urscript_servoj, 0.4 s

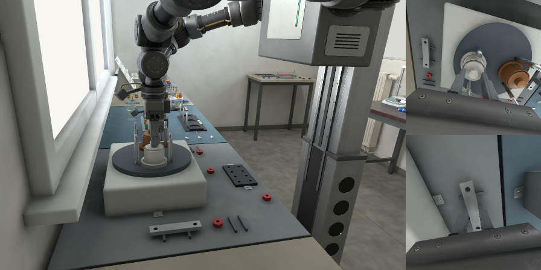R joints 74 26 -121 82 -51 -9 -35, 500 -246 33, 0 0 -100, 3 -100 0, 24. L joints 90 5 -116 84 -64 3 -8, 523 67 176, -1 0 -100, 3 -100 0, 34. Torso joints 893. Base. Camera 554 829 454, -21 -92 -33, -98 21 4
servoj([1.2954, 0.4482, -2.1075, 1.4302, -0.8876, -0.1618, -0.6061]) # right
rq_move(200) # right
servoj([1.5685, 0.0877, -2.0332, 1.4743, -1.1113, 0.0454, -0.1414]) # left
rq_move(176) # left
set_torso([0.893])
set_base([0.000, 0.000, 0.0000])

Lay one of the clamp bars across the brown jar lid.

servoj([1.3962, 0.4202, -2.0488, 1.5525, -1.0178, -0.1504, -0.4711]) # right
rq_move(223) # right
servoj([1.6163, 0.1749, -2.0413, 1.5922, -1.1092, 0.0395, -0.1228]) # left
set_torso([0.891])
set_base([0.000, 0.000, 0.0001])
